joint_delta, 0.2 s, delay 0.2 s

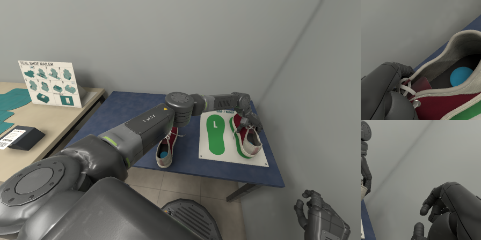R joints -42 12 8 138 -95 -4 109, 335 -267 132, 84 -1 -54, 54 0 84, 5, tips 18 32 107, 18 61 108, 6 43 74, -10 40 66, -21 39 59. L joints 80 -2 -95 38 111 -48 -45, 598 -86 56, 0 0 -100, -30 95 0, 72, tips 18 -2 125, 21 -88 125, 4 -90 125, -13 -91 121, -28 -88 109. Torso joints 276. Base. Head 29 46. Camera 88 37 604, 57 33 -75, 48 -88 -3

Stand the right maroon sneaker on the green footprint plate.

R500501499500499499501499t500500500i500500500m500500500r500500500l500500500 L502507498514497503507485t499465496i500518499m501509499r500505500l500502501 B500500500 E499500
